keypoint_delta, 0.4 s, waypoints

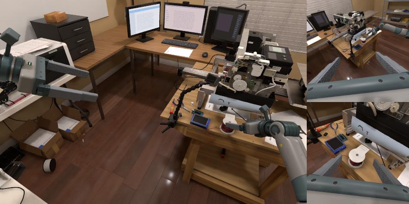R 448 640 606, -15 64 75, 98 -1 20, 112. L -204 287 435, 76 51 40, 45 3 -89, 128. Head -18 39. Camera 747, 0 63 77, 100 0 0

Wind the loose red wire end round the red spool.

R486548553501500503502503498 L500500500500500500500500500 E500500
